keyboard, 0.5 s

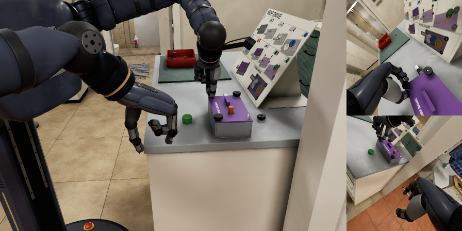R -47 280 449, 0 100 0, 90 0 43, 27, tips 15 17 124, 15 75 125, 6 43 74, -10 41 66, -21 39 59. L 108 334 820, 0 100 0, -2 0 -100, 20, tips 15 -28 124, 24 -63 125, 6 -64 125, -10 -40 66, -21 -39 60. Base. Camera 1286, -2 45 89, 100 4 0

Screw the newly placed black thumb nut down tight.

R> x1 L> d1 e11 x19 thumb 2 -11 -3 index -1 5 -2 middle 0 5 -3 ring 0 0 -2 little 0 0 -2
